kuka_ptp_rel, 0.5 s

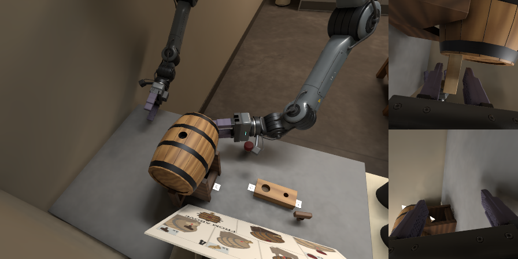R joints 2 11 -37 60 -1 19 -98, 485 -41 874, 79 55 -28, -5 -40 -92, 94. L joints -19 18 1 69 -42 42 -101, 376 235 933, 81 -59 0, 0 0 100, 38. Torso joints 655. Base. Camera 645 580 1455, -33 -56 -76, -80 59 -9

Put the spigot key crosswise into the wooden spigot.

R: PTP_REL {A1 0.18, A2 -0.10, A3 -0.01, A4 -0.38, A5 -0.02, A6 0.20, A7 0.00}
L: PTP_REL {A1 -8.09, A2 1.29, A3 9.38, A4 8.35, A5 2.35, A6 -10.93, A7 0.56}
L: GRIP(65.5)
SET_torso({t1 1.0})
